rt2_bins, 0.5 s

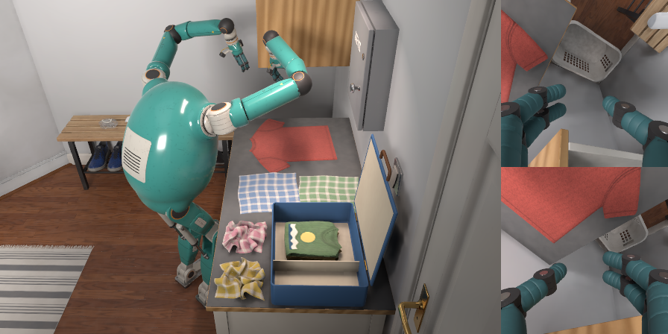R 545 -120 285, 35 -1 -93, -16 99 -7, 39, tips 0 -28 145, 12 28 146, -12 28 146. L 522 147 288, 35 0 -94, 29 95 11, 39, tips 0 29 145, 12 -28 146, -12 -28 147. Base. Camera -849 -1404 1187, 54 60 -59, 72 -69 -4

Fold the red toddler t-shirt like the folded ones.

0 164 100 84 141 147 75 178 128 126 129 128 130 129 128 130 129 112 90 88 132 145 97 177 128 128 128 128 128 128 128 128 128 128 128 128
